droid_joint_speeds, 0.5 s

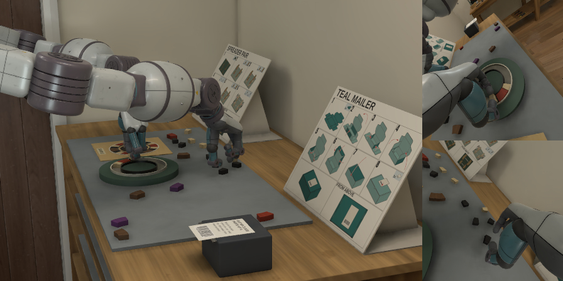R joints 85 18 -92 65 73 -41 11, 853 68 927, 1 1 -100, 76 66 1, 14, tips 24 34 133, 26 82 136, 8 54 93. L joints 64 54 -68 107 79 -60 -26, 604 179 934, -1 12 -99, -33 94 12, 6, tips 24 -38 133, 27 -75 136, 9 -55 81. Torso joints 554. Base. Camera 610 -1756 1506, 11 96 -27, 99 -12 -2

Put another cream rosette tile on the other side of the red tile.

[-0.02, -0.02, -0.01, -0.01, -0.02, 0.00, 0.00, 0.88, 0.000, 0.000, 0.000, 0.000, 0.000, 0.000, 0.000, 0.000, 0.000, -0.05, 0.01, 0.01, 0.01, -0.02, 0.08, 0.02, 1.00, 0.000, 0.000, 0.000, 0.000, 0.000, 0.000, 0.000, -0.002, -0.001, 0.000, 0.000, 0.000, 0.000]
